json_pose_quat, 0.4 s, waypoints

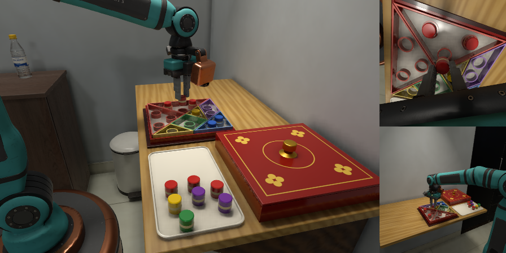R 547 186 86, 0 -1 -100, 80 60 -1, 26. Camera 499 -579 366, 8 88 -46, 100 -10 0
{"arm": {"position": [0.547, 0.186, 0.086], "rotation": [0.000, 0.448, 0.894, -0.005], "gripper": 0.026}}

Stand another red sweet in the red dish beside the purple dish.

{"arm": {"position": [0.547, 0.194, 0.082], "rotation": [-0.002, 0.448, 0.894, -0.001], "gripper": 0.023}}
